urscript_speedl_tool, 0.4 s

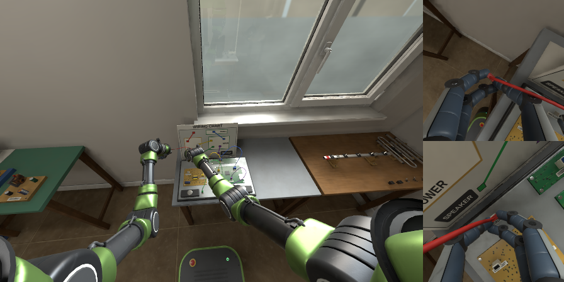R -109 843 573, 17 94 30, 86 1 -50, 0, tips 0 -9 143, 12 13 147, -12 -5 141. L -320 773 560, -28 91 31, 86 9 50, 0, tips 0 7 142, 12 -15 148, -12 4 141. Base. Camera 1668, 0 74 67, 100 0 0

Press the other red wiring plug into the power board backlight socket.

speedl(in_tool([-0.012, -0.005, 0.000, 0.00, 0.00, 0.00]), a=5) # right
rq_move(255) # right
set_thumb([0.000, 0.000, 0.002]) # right
set_index([0.000, -0.001, -0.003]) # right
set_middle([0.000, 0.000, 0.000]) # right
speedl(in_tool([0.000, 0.000, 0.000, 0.00, 0.00, 0.00]), a=5) # left
rq_move(255) # left
set_thumb([0.000, 0.000, 0.000]) # left
set_index([0.000, 0.000, 0.000]) # left
set_middle([0.000, 0.000, 0.000]) # left
set_base([0.000, 0.000, 0.000])
